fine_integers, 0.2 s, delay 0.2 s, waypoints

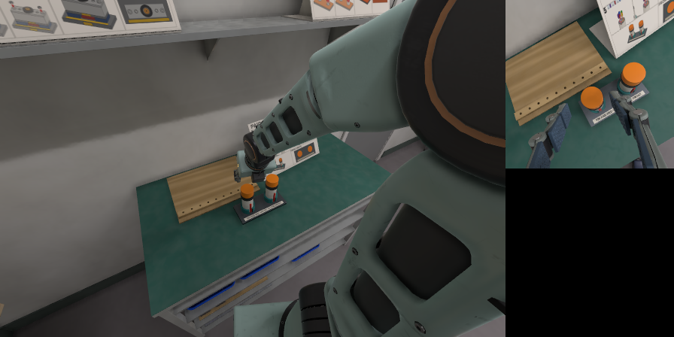R 461 107 261, 50 8 -86, 15 -99 -1, 66. Base. Camera 2 129 735, 72 -5 -69, -7 -100 0
46086,10749,26077,-29746,-2120,-8121,6611,0,0,0

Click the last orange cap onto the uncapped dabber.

45239,10404,27226,-29785,-2170,-8169,6611,54,15,1
